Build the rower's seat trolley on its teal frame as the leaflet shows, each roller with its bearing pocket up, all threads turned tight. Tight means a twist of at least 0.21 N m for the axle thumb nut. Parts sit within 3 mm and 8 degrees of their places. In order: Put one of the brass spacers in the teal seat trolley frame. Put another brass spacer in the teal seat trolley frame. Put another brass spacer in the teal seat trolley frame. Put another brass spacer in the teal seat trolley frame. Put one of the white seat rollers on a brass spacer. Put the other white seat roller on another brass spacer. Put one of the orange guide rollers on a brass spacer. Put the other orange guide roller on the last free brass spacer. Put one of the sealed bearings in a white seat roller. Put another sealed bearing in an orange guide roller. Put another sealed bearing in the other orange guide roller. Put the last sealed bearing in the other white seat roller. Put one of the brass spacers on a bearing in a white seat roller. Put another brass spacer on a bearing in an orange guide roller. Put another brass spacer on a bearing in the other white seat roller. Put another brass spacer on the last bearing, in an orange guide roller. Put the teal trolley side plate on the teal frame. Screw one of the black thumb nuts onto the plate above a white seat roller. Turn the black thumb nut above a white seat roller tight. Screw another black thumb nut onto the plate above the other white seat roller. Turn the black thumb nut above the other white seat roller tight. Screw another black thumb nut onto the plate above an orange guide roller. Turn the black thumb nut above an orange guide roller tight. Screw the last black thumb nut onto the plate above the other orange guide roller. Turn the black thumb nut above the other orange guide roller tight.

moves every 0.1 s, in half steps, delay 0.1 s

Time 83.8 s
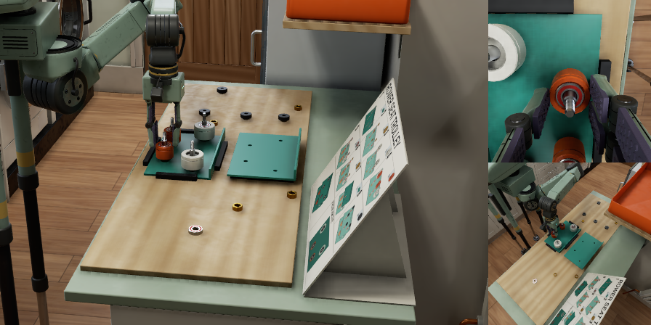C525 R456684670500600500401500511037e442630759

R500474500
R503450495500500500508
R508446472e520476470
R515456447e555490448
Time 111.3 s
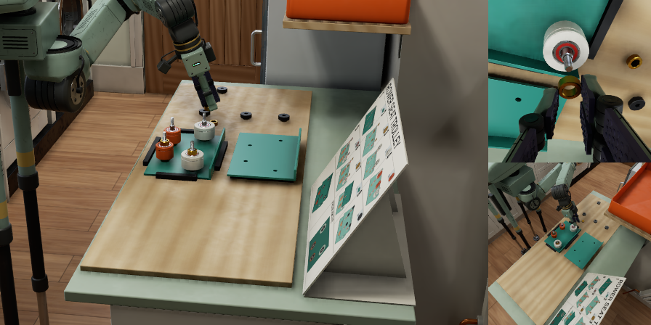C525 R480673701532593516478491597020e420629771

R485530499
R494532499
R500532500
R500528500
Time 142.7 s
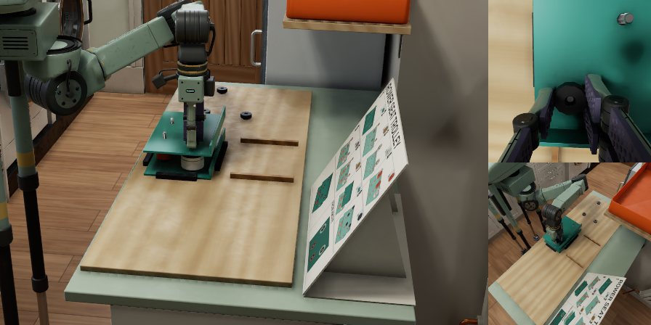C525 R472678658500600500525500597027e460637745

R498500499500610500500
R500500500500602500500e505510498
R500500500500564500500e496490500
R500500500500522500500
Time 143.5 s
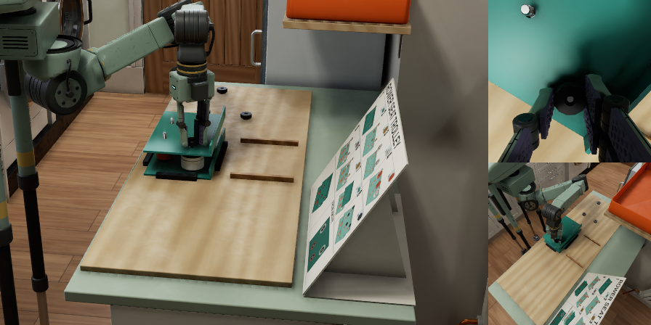C525 R472678658500600500585500553027e459636746

R500500500500392500500e469442504
R499498502500390500500e480466503
R500498500500388500500e490484502
R500500500500390500500e497496501
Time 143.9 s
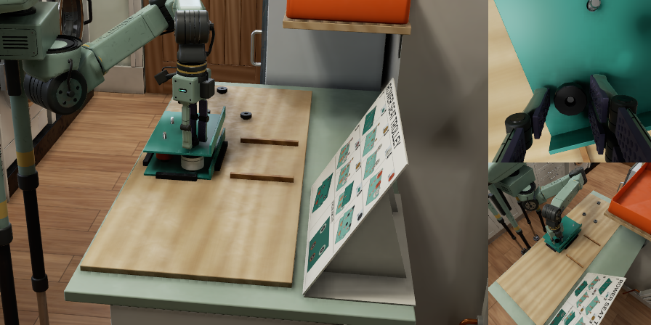C525 R472678658500600500519500598037e455628746

R500500500500390500500e504508502
R500500500500390500500e500502500
R502500501500392500500e497496501
R500500500500390500500e499498502
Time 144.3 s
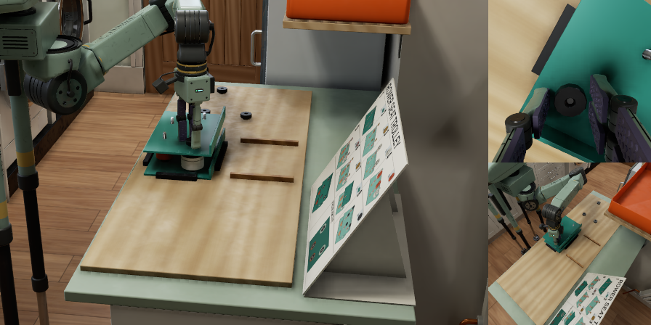C525 R472678658500600500440499580037e455628746

R500500500500390500500e500500500
R500500500500390500500e500502500
R500500500501390498500e500502500
R500500500501390498500e500500500
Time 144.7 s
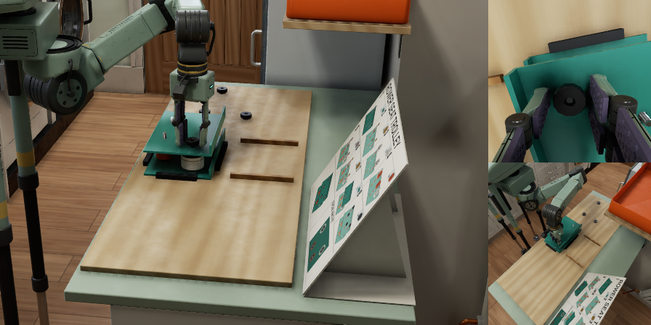C525 R472678658500600500401500510037e455628746

R500500500500388500500e500500500
R500500500500390500500e502502501
R500500500500388500500e500500500
R500500500500390500500e500502500
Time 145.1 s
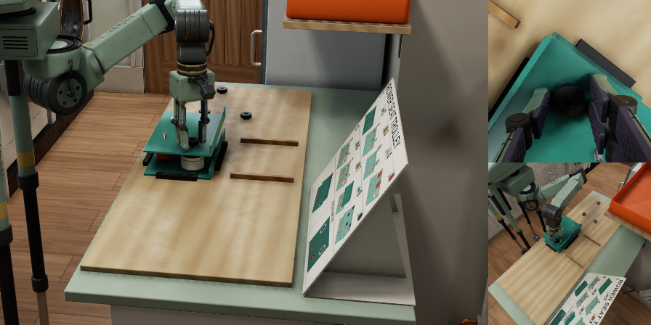C525 R472678658500600500426500433037e455628746

R500500500500390500500e500502500
R500500500500392500500e500500500
R500500500500390500500e502502501
R500500500500390500500e502502501
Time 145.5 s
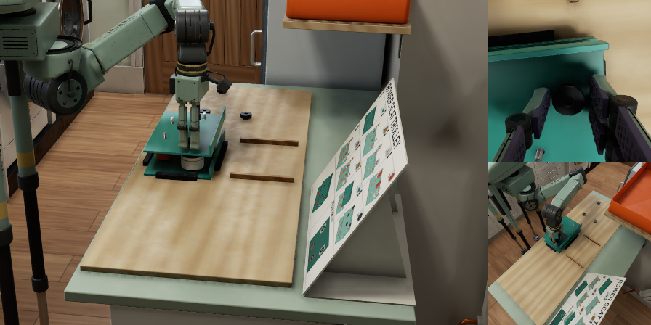C525 R472678658500600500499500400037e455628746

R500500500500388500500e501500498
R500500500501388498500e501500498
R500500500500388500500e494490499
R500500500500396500487e496492500
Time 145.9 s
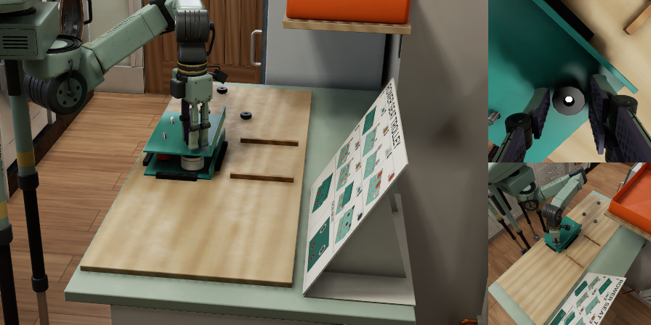C525 R472678658500600500574500433037e454627746

R500500500500438500500
R500500500500488500500
R500500500500544500500e517528498
R500500500500590500500
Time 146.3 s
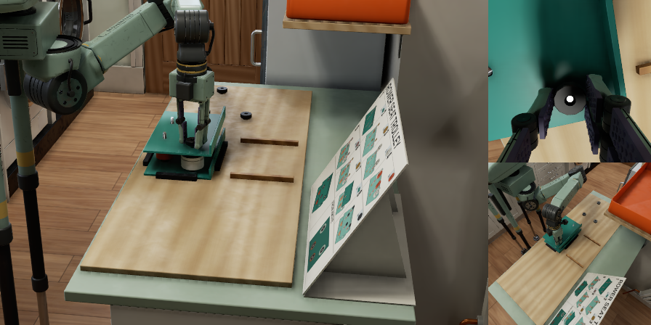C525 R472678658500600500592500460029e456629746

R500500500500610500500
R501500498500610500493e516528495
R501500498500610500504e508516497
R501500498500610500500e503504499
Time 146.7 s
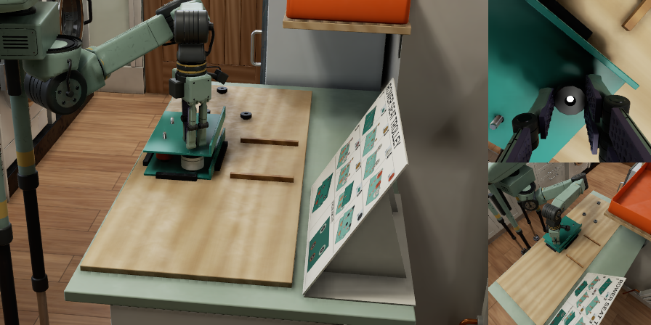C525 R472678658500600500535500406028e460637745

R501500498499610502500e498496499
R501500498499608502500e503504499
R501500498500608500500e500500500
R501500498500612500500e503504499
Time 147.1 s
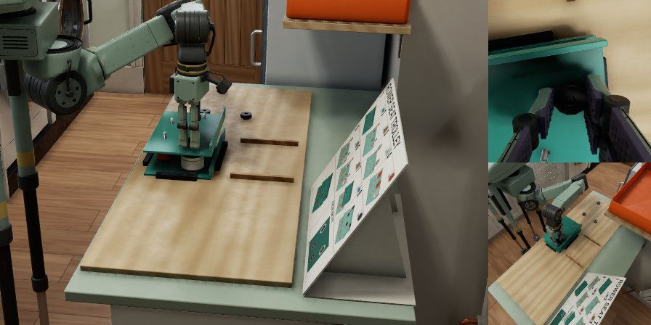C525 R472678659500600501454500411028e460637745

R499500497500612500500e500500500
R499500497499612502500e495488502
R499500497499608502500e499498502
R499500497499612502500e501502503
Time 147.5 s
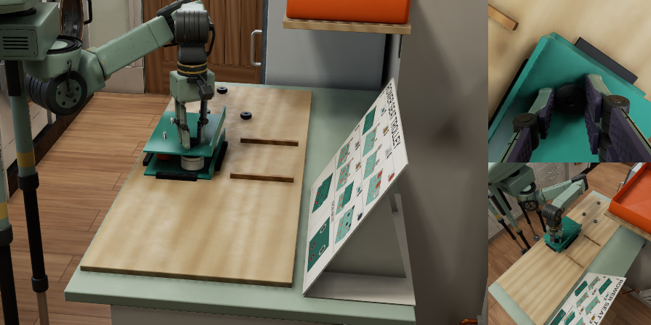C525 R472678659500600501403500474028e459636745

R499500497499612502500e499498502
R498500499499610502500e502504501
R498500499499610502500e499500502
R498500499499610502500e502506501
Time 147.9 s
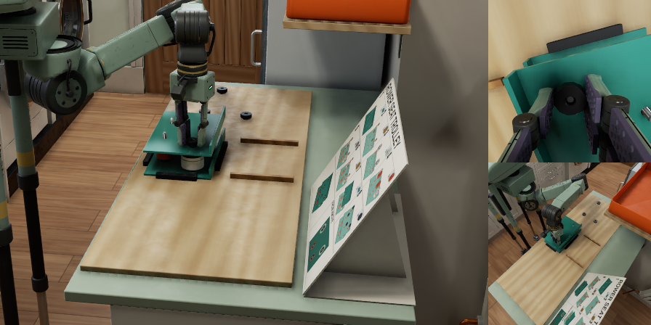C525 R472678658500600500416500554028e459636745

R498500499500612500500e503506499
R498500499500610500500e500498500
R498500499500610500500e501500498
R498500499500610500500e498496499
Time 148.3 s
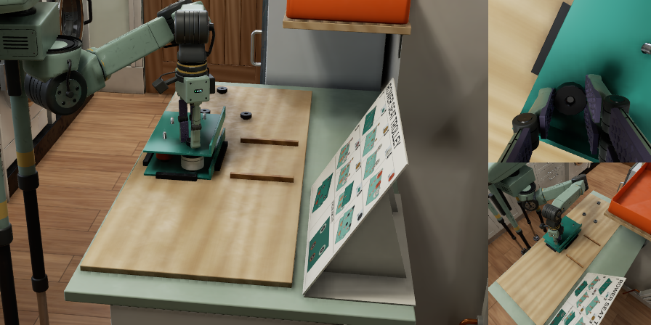C525 R472678658500600500484500599028e460637745

R498500499499608502500e495492502
R500500500501612503500e500498500
R500500500500610500500e503506499
R500500500500602500500e504510500
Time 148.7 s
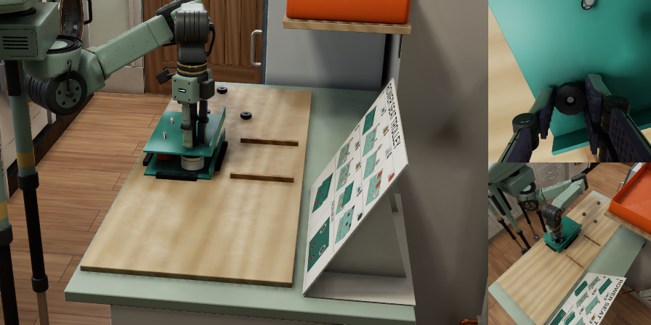C525 R472678658499600500562500578028e460637745

R500500500500564500500
R500500500500524500500
hold
hold
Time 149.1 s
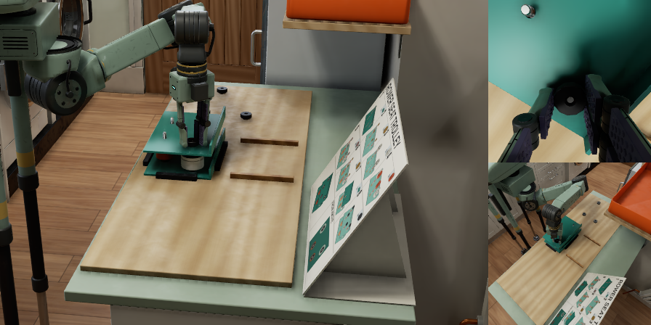C525 R472678658500600500587500549028e460638745

R500500500500454500510
R500500500500406500508e474450507
R500500500500390500500
R500500500500390500500e478462504
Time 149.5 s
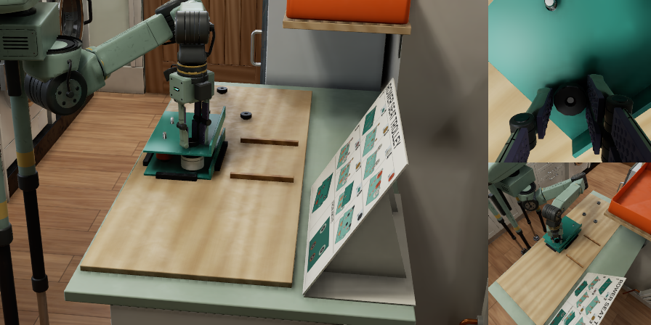C525 R472678658500600500557500582036e456630746

R500500500500390500500e490484502
R502500501500390500500e499500502
R500500500500392500500e502504501
R500500500500390500500e500502500
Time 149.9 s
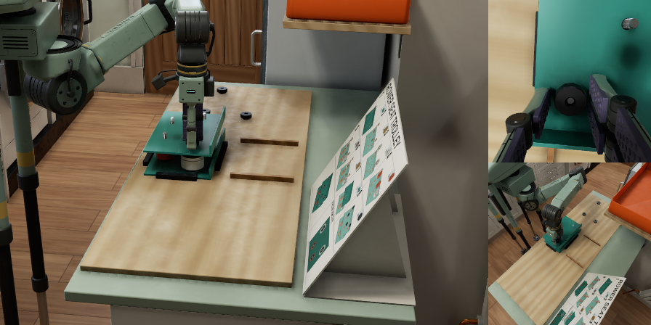C525 R472678658500600500478500598036e455628746

R500500500501390498500e501500498
R500500500501390498500e502502501
R500500500500390500500e495492502
R500500500500392500500e497498501
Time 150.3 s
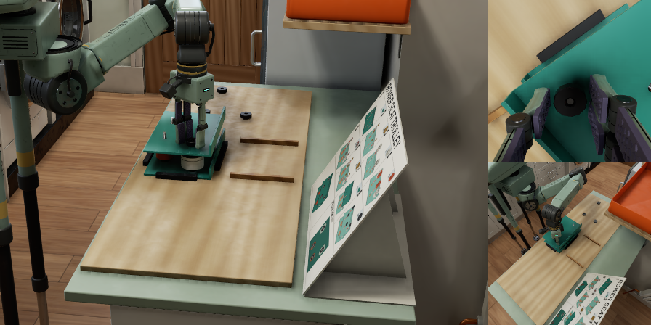C525 R472678658500600500413500550036e455628746

R500498500500388500500e504508502
R500500500500388500500e499500502
R500500500500390500500e499498502
R500500500501388498500e504506500
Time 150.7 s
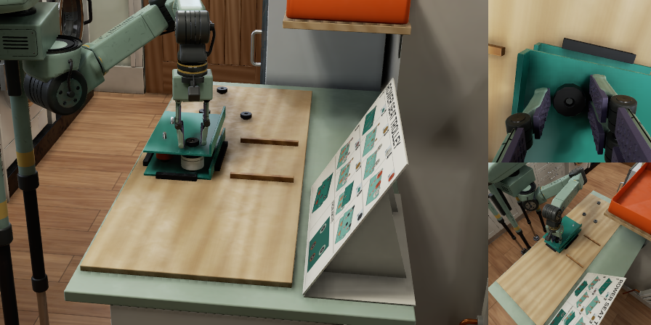C525 R472678658500600500405500469036e455628746

R500500500500392500500e500500500
R500500500500392500500e498498499
R500500500500390500500e503506499
R500500500500388500500e500500500
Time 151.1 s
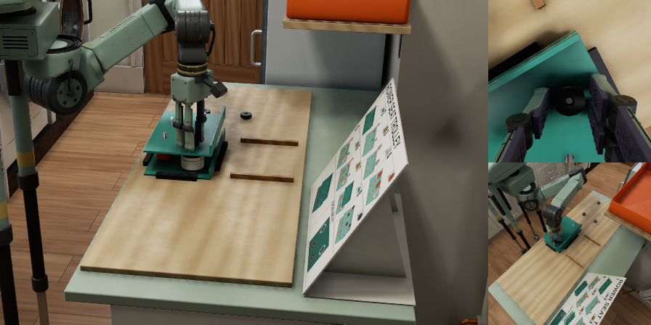C525 R472678658500600500458500409036e455629746

R500500500500386500500e500500500
R499500502501388498500e496492500
R500500500500388500500e496494498
R500500500500390500500e503506499
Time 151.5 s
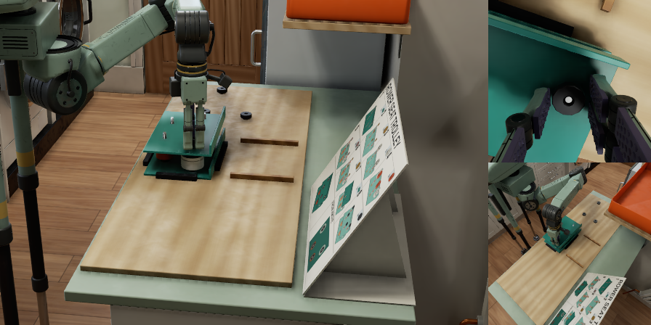C525 R472678658500600500540500408036e454627746

R500500500500390500500e496492498
R500500500500396500487e489480499
R500500500500434500500
R500500500500488500500
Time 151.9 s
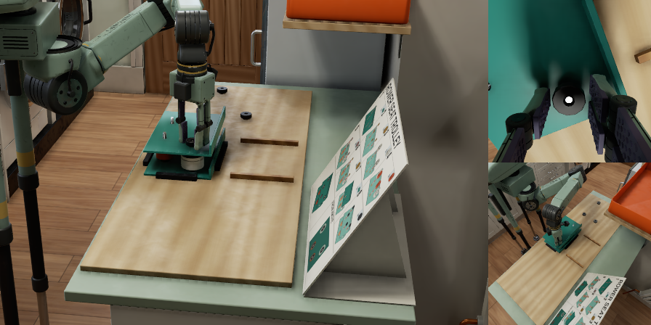C525 R472678658500600500593500464032e453625746

R500500500500544500500e518530500
R500500500500590500500
R500500500500608500500
R501500498500612500493
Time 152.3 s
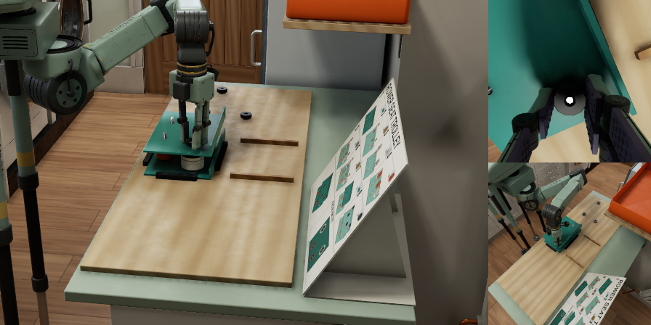C525 R472678658500600500570500428028e458633746

R499500497499610502500e514526496
R499500497499608502500e500500500
R498500499500608500500e503504499
R498500499500610500500e500500500
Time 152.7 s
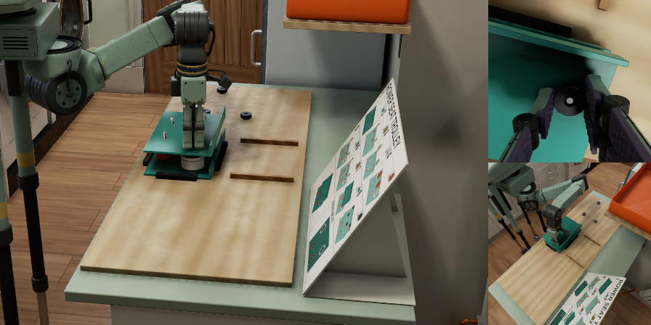C525 R472678658500600500494500400027e460637745

R498500499499610502500e496490500
R498500499499610502500e498496499
R498500499500612500500e498496499
R498500499500612500500e503506499
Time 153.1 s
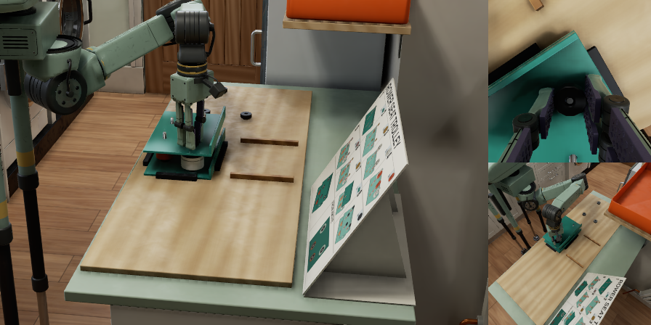C525 R472678658500600500422500437027e459636746

R498500499499610502500e503506499
R498500499499610502500e500500500
R498500499500612500500e501500498
R500500500500610500500e500500500
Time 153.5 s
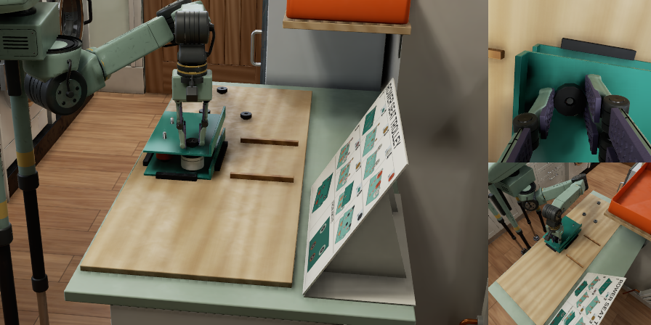C525 R472678658500600500401500515027e460637745

R500500500500610500500e501502498
R500500500500610500500e501500498
R500500500500610500500e500500500
R500500500500610500500e503504499
